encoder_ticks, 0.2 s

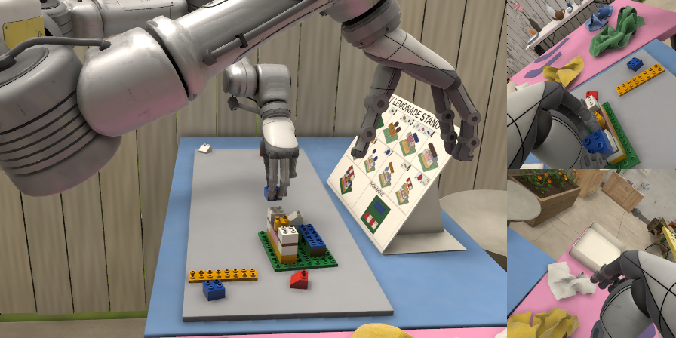R joints 61 73 -30 83 -108 81 -161, 689 -400 351, 0 0 -100, 100 0 0, 104, tips 9 -10 133, 25 112 135, 7 113 135, -11 113 131. L joints 89 51 -99 113 92 -28 -4, 584 27 125, -1 0 -100, -15 99 0, 25, tips 15 -30 134, 26 -71 135, 7 -71 135, -11 -46 60. Torso joints 701. Base. Camera 447 -998 538, 9 94 -34, 100 -8 2
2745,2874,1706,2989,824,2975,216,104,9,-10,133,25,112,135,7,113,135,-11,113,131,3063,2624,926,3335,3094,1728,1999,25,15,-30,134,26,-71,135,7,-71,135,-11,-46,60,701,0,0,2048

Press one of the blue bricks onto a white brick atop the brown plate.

2745,2874,1707,2990,824,2976,218,104,9,-10,133,25,112,135,7,113,135,-11,113,131,3057,2589,937,3303,3111,1721,1968,11,19,-64,120,23,-54,129,6,-55,128,-11,-45,61,701,0,0,2048
